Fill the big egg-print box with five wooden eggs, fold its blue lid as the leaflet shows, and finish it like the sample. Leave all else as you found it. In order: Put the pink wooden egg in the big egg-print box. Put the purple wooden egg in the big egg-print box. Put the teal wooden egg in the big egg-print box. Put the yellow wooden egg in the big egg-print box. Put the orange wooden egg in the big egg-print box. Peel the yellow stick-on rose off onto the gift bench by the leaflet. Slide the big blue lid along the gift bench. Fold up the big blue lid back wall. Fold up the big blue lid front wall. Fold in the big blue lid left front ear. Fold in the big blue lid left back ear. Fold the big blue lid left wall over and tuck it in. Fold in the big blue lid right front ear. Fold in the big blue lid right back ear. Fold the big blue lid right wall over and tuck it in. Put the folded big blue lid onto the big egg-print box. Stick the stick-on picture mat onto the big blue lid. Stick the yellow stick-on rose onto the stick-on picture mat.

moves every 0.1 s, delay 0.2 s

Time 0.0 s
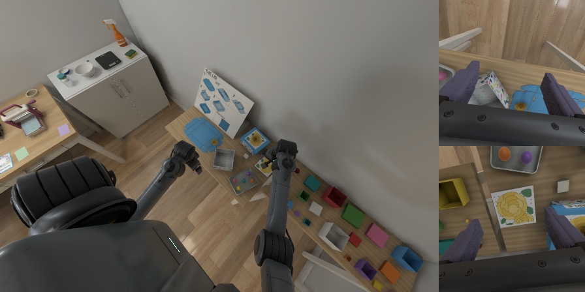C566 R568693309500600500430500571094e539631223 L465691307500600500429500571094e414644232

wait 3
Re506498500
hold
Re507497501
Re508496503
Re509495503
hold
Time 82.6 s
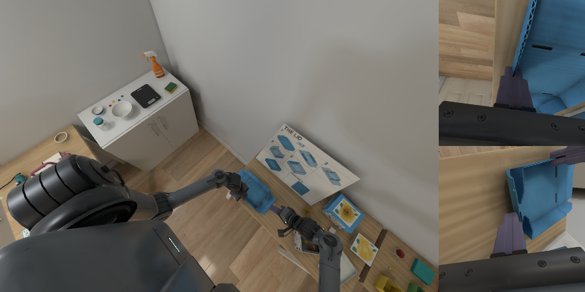C567 R570720253461583540442444559003e567639163 L536729265534590473571494570002e441652250

R484501516489500489518
R488508512490500490500
R491513508493499493500
R493517505498499498500
R494517502502500502500 L497505497500501501512
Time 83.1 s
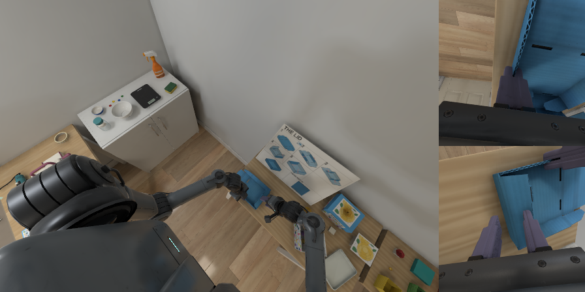C567 R564721260476594525434466567035e565640171 L536729265534590474570494571002e440652249

R496512499
hold
hold
L500501500500501500500
hold
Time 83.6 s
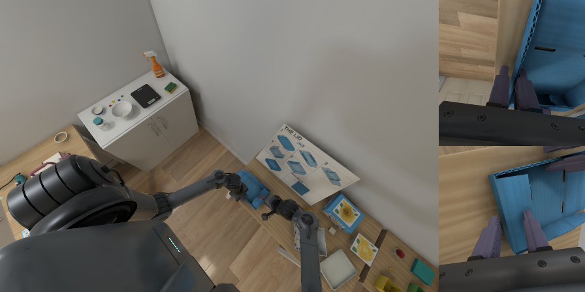C567 R562725262475593526435464566036e564641173 L536730264533590473571495571014e440652250

L499498500
L498491499e500500492
L500483501500500500506
L510481509
L520484519499500501509
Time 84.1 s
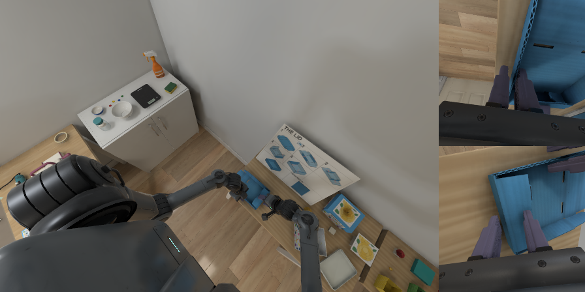C567 R562725262475593526435464566036e564641173 L536727264533590473571495570014e441652248

L528490526
R499504498 L532496528498500501503
L530500529498500502500
L531501530499500502500
L529505529
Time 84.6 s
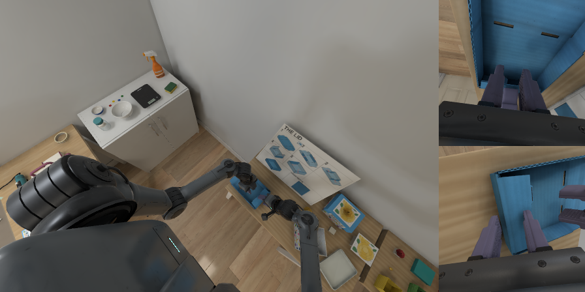C567 R562725262475593526435464567036e564641173 L551721278531590470571498570026e459649258

L526509525499500501500
L515515515
L505519506500500500484
L497516499
L496508497500500500474
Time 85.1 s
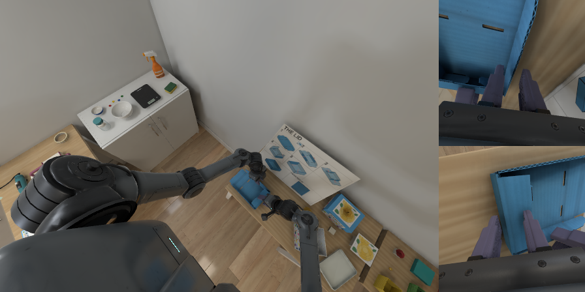C567 R562725262475593526435464566035e563641173 L562726288530590469571500570026e472642272

L496503496
L496501496
L495501495
R500503498 L497501496
hold
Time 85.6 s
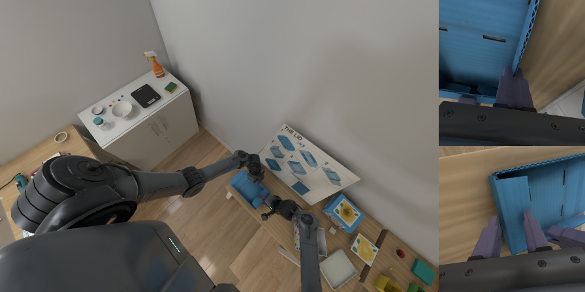C567 R562726262475593526434464566035e564641173 L560729287530590469571500570002e472642272

R501503499499500499500
R501505499494500495500
R501508499489500489500
R501508499487500487500
R501507499487500487500
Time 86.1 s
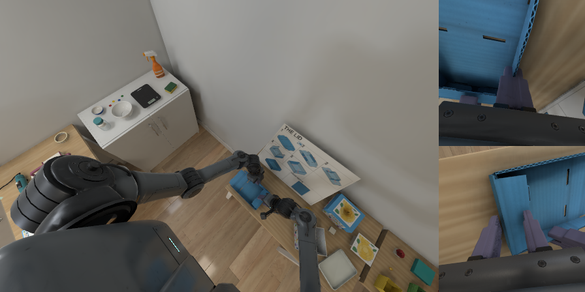C567 R562727262480596520433472568035e563641175 L560729287530590469571500570002e471642272

R501508498489500489500
R501510498491500491490
R501509496494500495500
R502505495498500498480
R504503494
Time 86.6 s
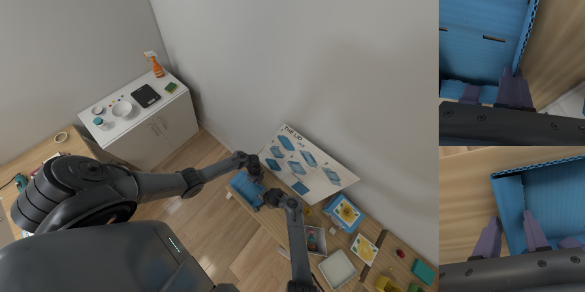C567 R562730262499600501430499571035e561641186 L560729287530590469571500570002e471643272

R503502495499500500490
R502502496499500500490
R502502496499500500491
R502503496499500499491
hold
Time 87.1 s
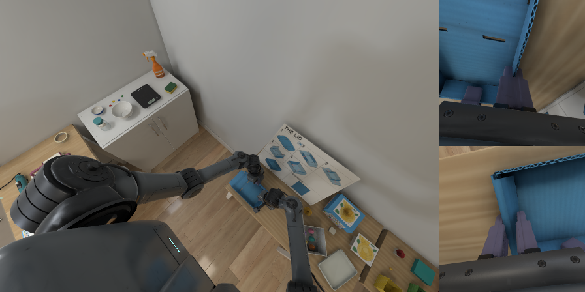C567 R563730260499600501430499571018e561641185 L560729286530590469571500570002e471643272

hold
hold
hold
hold
hold
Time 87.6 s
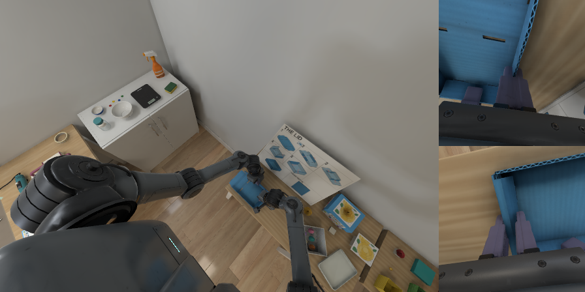C567 R563730260499600501430499571016e561641185 L560729286530590469571500570002e471642272

hold
R500500499500500500500
hold
hold
hold
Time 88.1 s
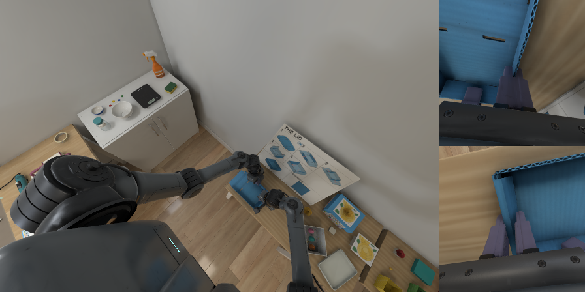C567 R563730260499600502430498571015e561641185 L560729286530590469571500570002e471642272

R500501500499500499511
hold
hold
hold
hold
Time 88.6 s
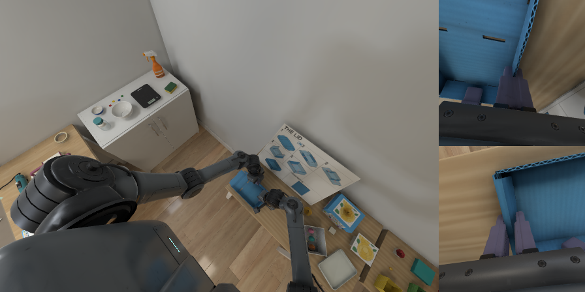C567 R563730260499600501430498571019e561641185 L560729286530590469571500570002e471642272

R500501500500500500500
hold
R500503499
R499507499499500499495
R499507499498500499500
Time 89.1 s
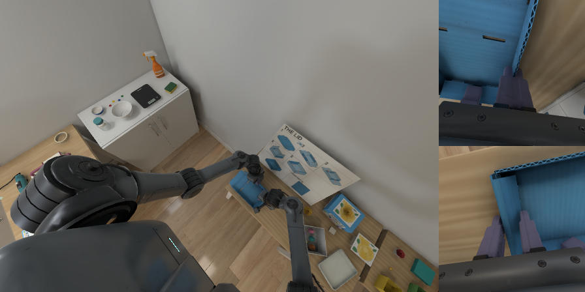C567 R563730261499600502430498571026e561641185 L560729286530590469571501570002e471642272

R500504499499500499488
hold
R502501498500500500490
R502501498500500500491
R501501498
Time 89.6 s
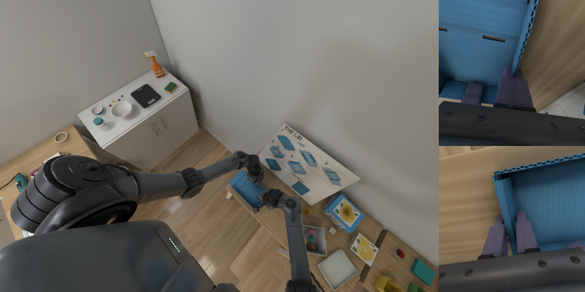C567 R563732260500600500430500571016e561641186 L560729286530590469571501570002e471642272

hold
hold
R500501499499500500493
hold
R500501500500500500500
hold
